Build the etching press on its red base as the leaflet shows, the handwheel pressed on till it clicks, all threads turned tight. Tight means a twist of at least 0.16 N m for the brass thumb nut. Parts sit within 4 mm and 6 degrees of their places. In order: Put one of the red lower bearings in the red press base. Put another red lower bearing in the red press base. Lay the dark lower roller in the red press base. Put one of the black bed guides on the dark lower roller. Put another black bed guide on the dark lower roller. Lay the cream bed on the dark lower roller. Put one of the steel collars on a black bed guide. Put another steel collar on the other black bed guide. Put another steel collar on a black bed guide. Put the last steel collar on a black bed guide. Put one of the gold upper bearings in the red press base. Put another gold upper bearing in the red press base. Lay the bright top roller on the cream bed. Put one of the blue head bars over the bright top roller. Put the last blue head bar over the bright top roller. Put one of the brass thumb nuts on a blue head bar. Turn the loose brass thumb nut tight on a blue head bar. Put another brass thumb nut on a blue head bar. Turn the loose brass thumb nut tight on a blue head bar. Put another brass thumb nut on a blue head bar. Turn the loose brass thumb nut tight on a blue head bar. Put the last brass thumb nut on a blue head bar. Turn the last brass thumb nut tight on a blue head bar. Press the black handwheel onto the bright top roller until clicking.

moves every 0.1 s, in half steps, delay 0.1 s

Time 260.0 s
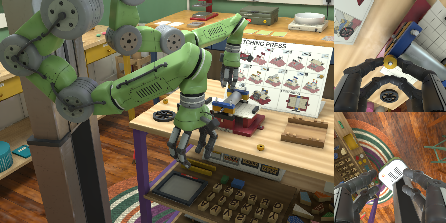C526 R510631450500600500419500441048t518468646i518532647m482532646r482468647e441595465 L557647609488599500503500400018t518516646i518483646m482494642r482504642e498588576

L504506504
Lt500483492i499525489m500514493r500486493
L504504504500496502500t500494498i500509497m500505498r500495498
L504504502500492502500t500501500i500499500m500499500r500501500
L504506500500480500500t500501500r500501500
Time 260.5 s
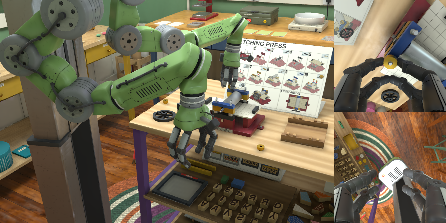C526 R510631450500600500419500441048t518468646i518532647m482532646r482468647e441595465 L557647609488599500503500400019t518517647i518483646m482493642r482505642e499588576

L504506498500464500500t500501500i500498500m500499500r500502500
L506506494500432500500t500502500i500498500m500498500r500502500
L509506491500402500500t500505500i500494500m500493501r500508501
L513504491500390500500t500507499i500493500m500488503r500514503
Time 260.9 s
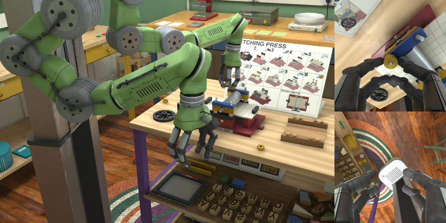C526 R510631450500600500419500441048t518468646i518532647m482532646r482468647e441595465 L557647608488599496533500406024t518520647i518480646m482491642r482507642e499589576

L516504493500388500500t501506499i500495500m500488503r500514503
L522502498502386500500i500498500m500490503r500511503
L529502508504384500500t504503500
L534502520504382500500m500496501r500504501
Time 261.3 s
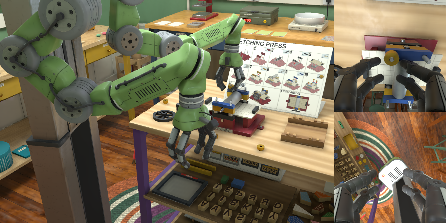C526 R509631450500600500419500441048t518468646i518532647m482532646r482468647e441595465 L558647603494599488592500460035t515525646i518474646m482479646r482521646e498595576

L530508520500384498500t504503501
L521508513500384500500t500498500
L514502505502384500500
L510500503502386500500t499498500
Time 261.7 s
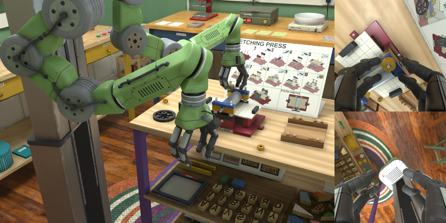C526 R511631451500600500419500441048t518468646i518532647m482532646r482468647e441595465 L564648607504599489590501544038t519528646i518474646m482475646r482525646e497601577

L509502507502386500500
L509504515500386500500
L509508519500388500500
L508508522500386500500
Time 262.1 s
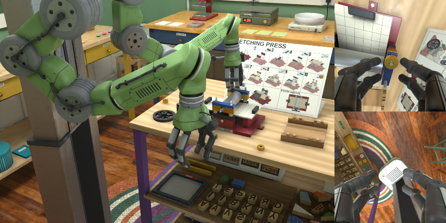C526 R510631450500600500419500441048t518468646i518532647m482532646r482468647e441595465 L565647608511599496536500593036t518526646i518474646m482475646r482525646e496607575

L501508520500386500500
L497504516500386500500
L493504511500386500500
L491504511500386500500
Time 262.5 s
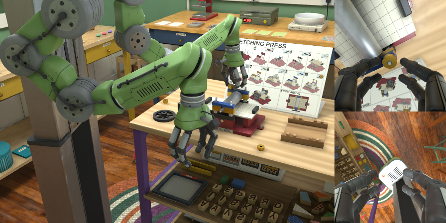C526 R510631451500600500419500441048t518468646i518532647m482532646r482468647e441595465 L565647612510599507444500583035t518526646i518474646m482475646r482525646e496609575

L491506509500386500500
L490506507500386502500
L490506505500394502500
L494508502500434500500
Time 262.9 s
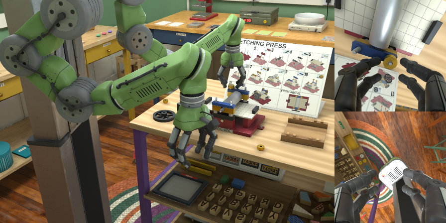C526 R510631450500600500419500441048t518468646i518532647m482532646r482468647e441595465 L562647614501599512401500512035t518526646i518474646m482475646r482525646e498610575

hold
hold
hold
L504506502
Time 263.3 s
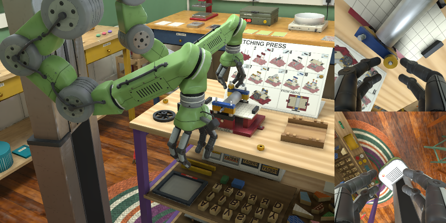C526 R510631450500600500419500441048t518468646i518532647m482532646r482468647e441595465 L560647614498599512402500482035t518526646i518474646m482475646r482525646e499611575

Lt500498500i500502500m500503500r500497500
L506506504500502502500t500492500i500508500m500508500r500492500
L506506504500506502500t500489500i500511500m500512500r500488500
L506506502500518500500t500489500i500512500m500511500r500489500
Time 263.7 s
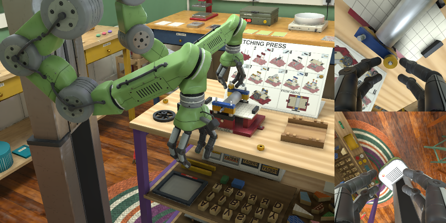C526 R510631450500600500419500441048t518468646i518532647m482532646r482468647e441595465 L561647614498599512401500483030t518523646i518477646m482478647r482522647e499610575

L508506501500536500500t500498498i500504498m500504498r500496498
L512508501498568500500t500488494i500517492m500515492r500485492
L516508501498596500500t500479488i500531482m500526484r500474484
L518506499500608500500t500475487i500536479m500528482r500472482
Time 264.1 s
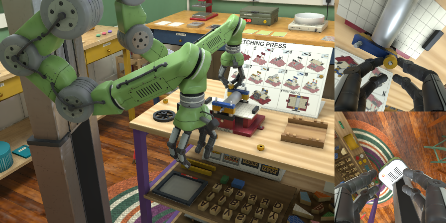C526 R510631450500600500419500441048t518468646i518532647m482532646r482468647e441595465 L562647614501599512401500513020t518518646i518482646m482490644r482510644e498610575

L516504495500610500500t500474487i500537479m500525485r500475485
L514504493500610500500m500524486r500476486
L511504491500610500500
L509504489498610500500
